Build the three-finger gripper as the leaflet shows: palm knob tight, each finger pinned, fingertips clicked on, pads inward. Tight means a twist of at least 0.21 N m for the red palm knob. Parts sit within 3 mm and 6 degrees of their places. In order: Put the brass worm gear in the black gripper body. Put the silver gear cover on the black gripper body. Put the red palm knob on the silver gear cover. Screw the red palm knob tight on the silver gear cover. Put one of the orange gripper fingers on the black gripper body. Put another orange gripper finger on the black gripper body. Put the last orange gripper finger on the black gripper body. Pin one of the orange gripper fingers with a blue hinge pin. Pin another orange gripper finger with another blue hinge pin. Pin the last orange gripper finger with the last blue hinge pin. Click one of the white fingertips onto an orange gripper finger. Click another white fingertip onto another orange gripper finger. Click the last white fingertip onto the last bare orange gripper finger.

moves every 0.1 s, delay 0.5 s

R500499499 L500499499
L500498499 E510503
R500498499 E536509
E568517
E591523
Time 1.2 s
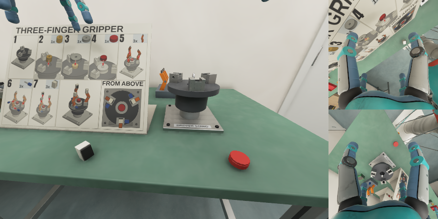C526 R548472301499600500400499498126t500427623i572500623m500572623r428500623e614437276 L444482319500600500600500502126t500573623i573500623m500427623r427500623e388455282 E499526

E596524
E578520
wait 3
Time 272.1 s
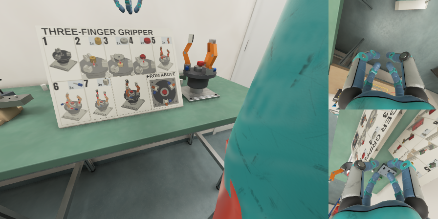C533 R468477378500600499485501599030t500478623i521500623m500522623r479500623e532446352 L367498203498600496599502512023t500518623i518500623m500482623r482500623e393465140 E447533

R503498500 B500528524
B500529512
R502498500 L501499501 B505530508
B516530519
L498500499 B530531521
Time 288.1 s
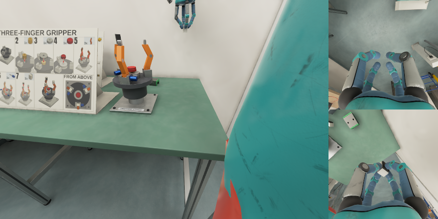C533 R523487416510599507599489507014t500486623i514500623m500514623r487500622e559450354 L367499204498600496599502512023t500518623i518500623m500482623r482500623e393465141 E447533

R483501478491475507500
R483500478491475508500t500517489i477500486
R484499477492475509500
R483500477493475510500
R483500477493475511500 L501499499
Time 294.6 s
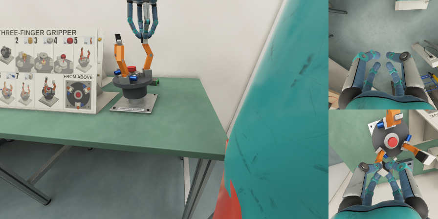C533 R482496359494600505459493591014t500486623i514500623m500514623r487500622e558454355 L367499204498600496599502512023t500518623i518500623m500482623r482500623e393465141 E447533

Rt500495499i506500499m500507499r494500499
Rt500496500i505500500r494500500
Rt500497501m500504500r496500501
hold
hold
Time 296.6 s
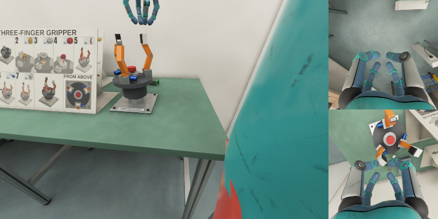C533 R482487359494600505459493591030t500479623i522500623m500522623r479500623e556451355 L367499204498600496599502512023t500518623i518500623m500482623r482500623e393465141 E447533

R493513516498529502500
R494516514498530501500
R495518512497530501500
R496518510497529502500
R496519509498529502500e497505501
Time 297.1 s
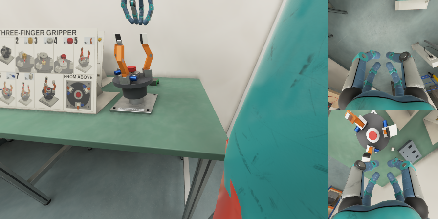C533 R477487370493600503515498599030t500479623i522500623m500522623r479500623e550452355 L367499204498600496599502512023t500518623i518500623m500482623r482500623e393465141 E447533

R497520508497529501500
R497520507497530501500
R498521506497530501500
R498521506497529501500
R498521505497529501500
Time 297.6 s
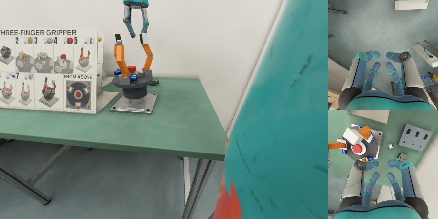C533 R473497377492600501565504576030t500479623i522500623m500522623r479500623e546456356 L367499204498600496599502512023t500518623i518500623m500482623r482500623e393465141 E447533

R498521505497530501500
R498521505497530501500
R498521505497529500500
R498521505497529500500
R498521505497530500500
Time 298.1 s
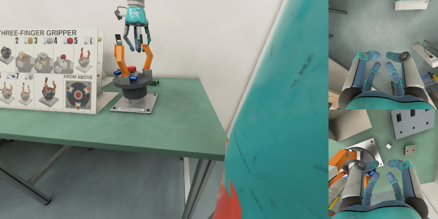C533 R471509381491600499595509529030t500479623i522500623m500522623r479500623e544461356 L367499204498600496599502512023t500518623i518500623m500482623r482500623e393465140 E447533

R499521505497530500500
R498521505496529500500
R498521505496529500500
R498521505497529500500
R499521505497530500500
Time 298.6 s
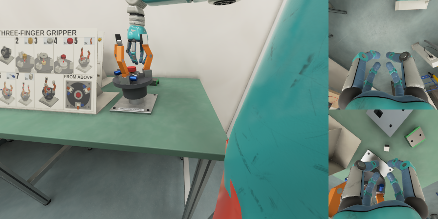C533 R470522384490600498596509474030t500479623i522500623m500522623r479500623e542466357 L367499204498600496599502512023t500518623i518500623m500482623r482500623e393465141 E447533

R498520505496529500500
R498518504497526499500
R499511502498516499500
R500502501499506500500
R501498500
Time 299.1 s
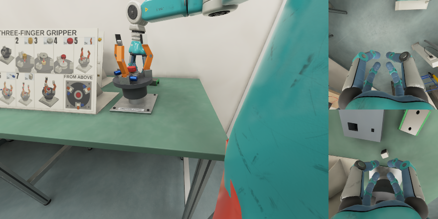C533 R468534387490599496568504427030t500479623i522500623m500522623r479500623e539473356 L367499204498600496599502512023t500518623i518500623m500482623r482500623e393465141 E447533

hold
R501499499
R500507499501499500500
R501514498501498500500
R501516498
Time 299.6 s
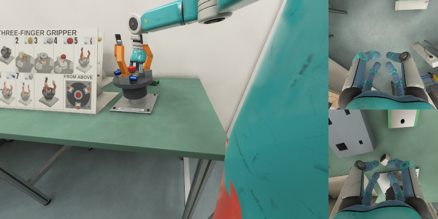C533 R467541389489599495542500409030t500479623i522500623m500522623r479500623e535477355 L367499204498600496599502512023t500518623i518500623m500482623r482500623e393465140 E447533

R501514499
R501512499
R501511499
R501506500
hold
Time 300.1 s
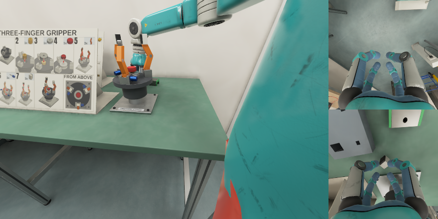C533 R468546389489599495544500410030t500479623i522500623m500522623r479500623e535479355 L367499204498600496599502512023t500518623i518500623m500482623r482500623e393465141 E447533

hold
hold
hold
R501497500t500505500i496500500m500496500r504500500
R501496501t500506500i495500500m500495500r505500500
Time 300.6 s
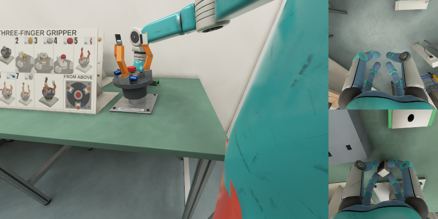C533 R468552389489599495544500410030t500479623i522500623m500522623r479500623e534482354 L367499204498600496599502512023t500518623i518500623m500482623r482500623e393465140 E447533

Rt500506500i495500500m500495500r505500500
Rt500506500i495500500m500495500r506500500
Rt500506500i495500500m500495500r506500500
Rt500502500i495500500m500497500r506500500
Rt500504498i495500498m500494498r505500498
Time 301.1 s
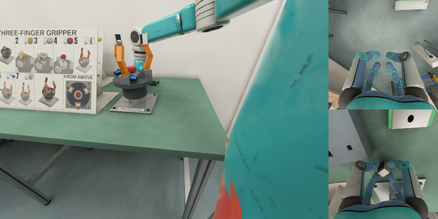C533 R468552389489599495544500410026t500481624i520500623m500520623r480500623e534482355 L367499204498600496599502512023t500518623i518500623m500482623r482500623e393465141 E447533

R501497500t500511494i486500492m500485492r514500492
R501488500t500517490i478500486m500477486r522500485
R500478500t500518489i476500484m500475484r524500484
R500472499i477500485m500476485
R500473499
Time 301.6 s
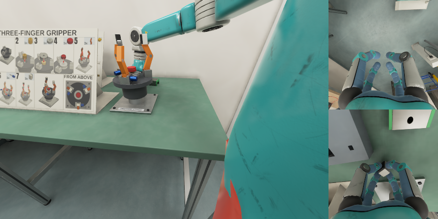C533 R468551389489599495544500410017t500486624i516500624m500517624r485500625e534482355 L367499204498600496599502512023t500518623i518500623m500482623r482500623e393465141 E447533

R501482500
hold
hold
hold
R501480497497503503500
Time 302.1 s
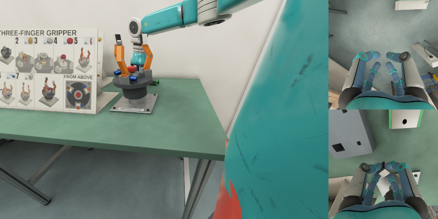C533 R468543389489599495544501410014t500488623i514500623m500515623r487500623e535478355 L367499204498600496599502512023t500518623i518500623m500482623r482500623e393465141 E447533

R501462494494507505500
R502450493492509506500
R502447492490510507500
R502445492489510507500
R503446491489510506500
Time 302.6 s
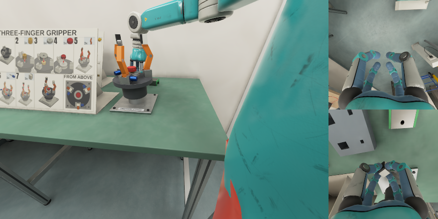C533 R468539389489599495543500410014t500488623i514500623m500515623r487500623e536476356 L367499204498600496599502512023t500518623i518500623m500482623r482500623e393465140 E447533

R502446488489509506500
R502447485489509506500e511481499
R503449479488510505500e513482499
R504453473487510505500e518486498
R505468463487509505500e525491498
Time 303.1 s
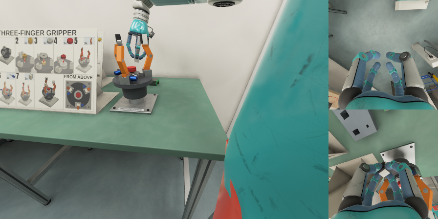C533 R468513385475595481528488405014t500488623i514500623m500515623r487500623e543467357 L367499204498600496599502512023t500518623i518500623m500482623r482500623e393465140 E447533

R506482454488508504500
R507496449487508504500
R507507449487508504500
R506513458489507503500
R504513470491505503500
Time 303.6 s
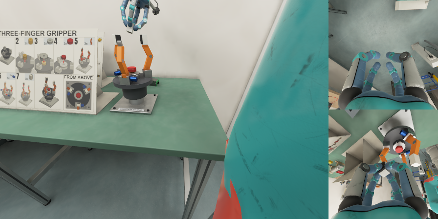C533 R469487374461586467513469406014t500488623i514500623m500515623r487500623e550458356 L367500204498600496599502512023t500518623i518500623m500482623r482500623e393465141 E447533

R502509484
R501503494
R501499499499500500500
hold
hold
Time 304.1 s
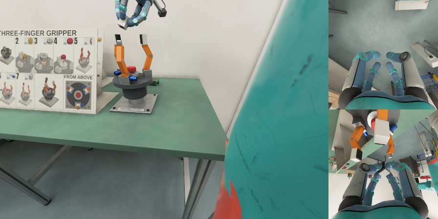C533 R472488349451575456502450413014t500488623i514500623m500515623r487500623e567457354 L367499204498600496599502512023t500518623i518500623m500482623r482500623e392465141 E447533

R501504499
R501509497500499499500
R500509496
R498505495
R497502495
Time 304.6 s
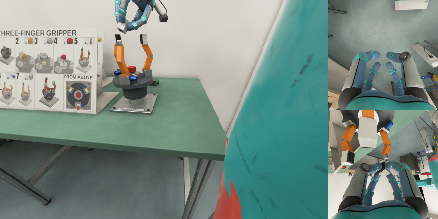C533 R472489346450573454501447415014t500488623i514500623m500515623r487500623e570457353 L367499204498600496599502512023t500518623i518500623m500482623r482500623e393465141 E447533

R496501495
R496500494
R496499494501500499500
R497497495507500494500
R497496495514500488500
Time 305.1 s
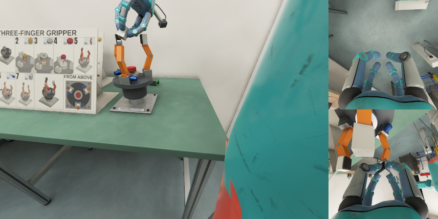C533 R472494345451573453502447415014t500488623i514500623m500515623r487500623e569459354 L367499204498600496599502512023t500518623i518500623m500482623r482500623e393465141 E447533

R497496495517500485500
R496496496517500484500
R497497496517500484500
R497498496518500485500
R497499496518500485500
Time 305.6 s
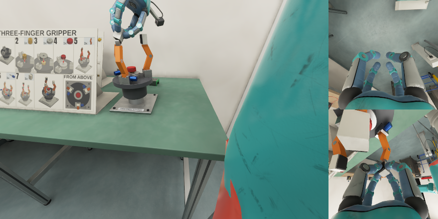C533 R470494342455579459499453412014t500488623i514500623m500515623r487500623e566459354 L367499204498600496599502512023t500518623i518500623m500482623r482500623e392465140 E447533

R497500496516500486500
R498500497510500491500
hold
hold
R502502500
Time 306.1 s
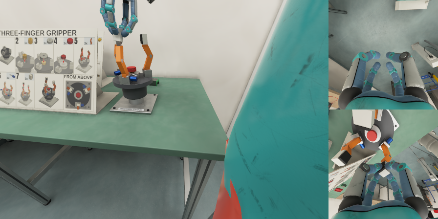C533 R469494341479597485490483402014t500488623i514500623m500515623r487500623e552454356 L367499204498600496599502512023t500518623i518500623m500482623r482500623e393465140 E447533

R502505500
R502506500
R502506501
R502508501
R502509501
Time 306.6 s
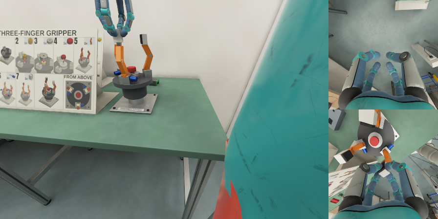C533 R468495340492600500489499401014t500488623i514500623m500515623r487500623e542452355 L367499204498600496599502512023t500518623i518500623m500482623r482500623e392465141 E447533

hold
hold
R501503500
R501500500
R501498500
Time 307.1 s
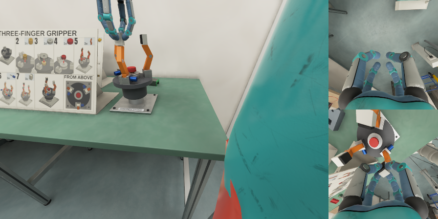C533 R468497341492600501489500401014t500488623i514500622m500515623r487500623e543453355 L367499204498600496599502512023t500518623i518500623m500482623r482500623e392465141 E447533

R501496500
R501495500
hold
hold
Rt500512493i483501490m501481489r517501490
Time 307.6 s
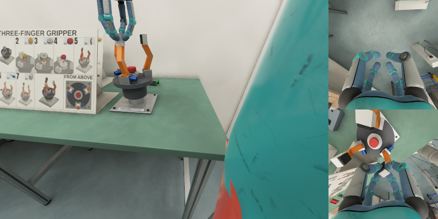C533 R468497341492600500489500401014t500488623i514500622m500515623r487500623e543453355 L367499204498600496599502512023t500518623i518500623m500482623r482500623e393465141 E447533

Rt500504498i494500497m500493497r506500497
Rt500499500i501500500m500501500r499500500
Rt500498500i502500500m500502500r498500500
Rt500497500i503500500m500503500r497500500
Rt500496500i504500500m500504500r496500500
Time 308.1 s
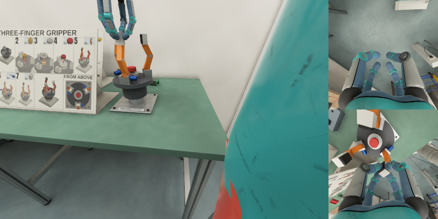C533 R469496341492600500489499401014t500488623i514500622m500515623r487500623e544453355 L367499204498600496599502512023t500518623i518500623m500482623r482500623e393465140 E447533

Rt500494500i506500500m500506500r494500500
Ri503500500m500503500
Ri502500500
hold
R501497499
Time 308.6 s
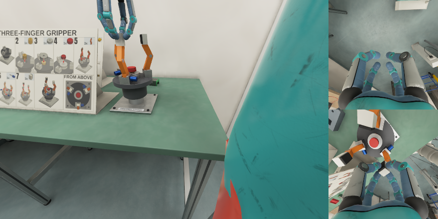C533 R469496341492600500489499401020t500484623i517500623m500518623r484500623e544452355 L367499204498600496599502512023t500518623i518500623m500482623r482500623e393465141 E447533

R501490499
R500480500
R500469500
R501461499e496482495
R501459500
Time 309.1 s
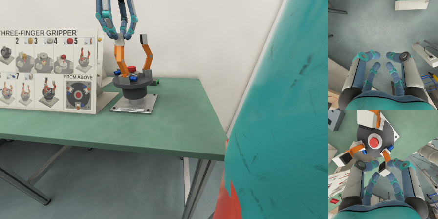C533 R469496341492600500489499401029t500479623i521500623m500522623r478500623e544452355 L367499204498600496599502512023t500518623i518500623m500482623r482500623e393465141 E447533

R501463500
R501477499
R501491499
hold
hold
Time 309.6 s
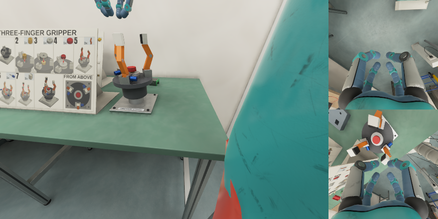C533 R469482341492600500489499401029t500479623i521500623m500522623r478500623e543447354 L367499204498600496599502512023t500518623i518500623m500482623r482500623e393465141 E447533

hold
hold
hold
hold
hold
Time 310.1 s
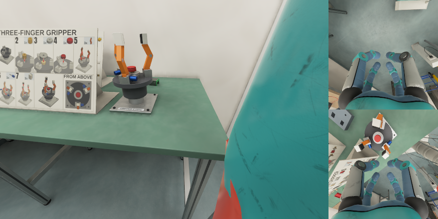C533 R469474341492600500489499401029t500479623i521500623m500522623r478500623e541443353 L367499204498600496599502512023t500518623i518500623m500482623r482500623e393465141 E447533

hold
hold
hold
hold
hold
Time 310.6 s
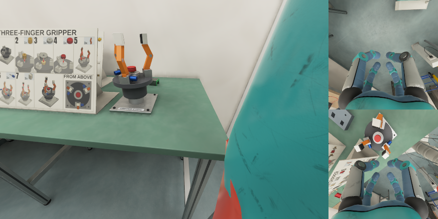C533 R469474341492600500489499401029t500479623i521500623m500522623r478500623e541443353 L367499204498600496599502512023t500518623i518500623m500482623r482500623e393465141 E447533

done
